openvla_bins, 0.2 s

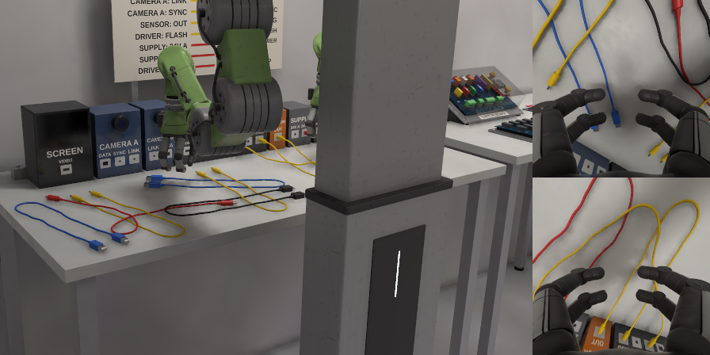R 161 -110 1931, -3 95 30, -48 25 -84, 40, tips 18 -28 131, 18 28 130, -18 28 131, -18 -28 131. L -211 -20 1680, -1 95 30, -20 29 -94, 40, tips 19 28 131, 18 -28 131, -18 -28 130, -18 28 131. Base. Camera 551, 2 -95 -30

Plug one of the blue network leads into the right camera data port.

128 128 128 128 128 128 83 128 128 128 128 128 128 128 128 128 128 128 128 118 129 140 129 100 121 81 128 128 128 128 128 128 128 128 128 128 128 128 128 128 128
